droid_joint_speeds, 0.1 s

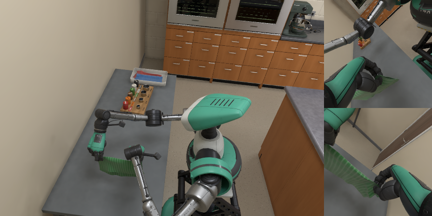R joints 87 -2 -42 56 73 -91 -42, 574 89 223, 6 -1 -100, 2 100 -1, 0, tips 16 42 122, 23 55 125, 6 53 124, -10 43 56, -22 42 51. L joints 87 58 -56 122 112 -79 -26, 379 97 226, 4 0 -100, 1 100 0, 0, tips 16 -43 122, 23 -57 124, 5 -55 124, -10 -43 56, -22 -42 51. Torso joints 229. Base. Camera 265 858 1190, 2 -78 -62, -99 -8 7

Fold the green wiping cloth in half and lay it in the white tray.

[-0.03, 0.05, 0.02, 0.07, 0.02, -0.02, 0.00, 1.00, 0.000, 0.000, 0.000, 0.000, 0.000, 0.000, 0.000, 0.000, 0.000, 0.000, 0.000, 0.000, 0.000, 0.000, 0.000, 0.03, -0.07, -0.03, -0.01, -0.04, -0.01, 0.06, 1.00, 0.000, 0.000, 0.000, 0.000, 0.000, 0.000, 0.000, 0.000, 0.000, 0.000, 0.000, 0.000, 0.000, 0.000, 0.000, 0.000, 0.000, -0.032, 0.00]
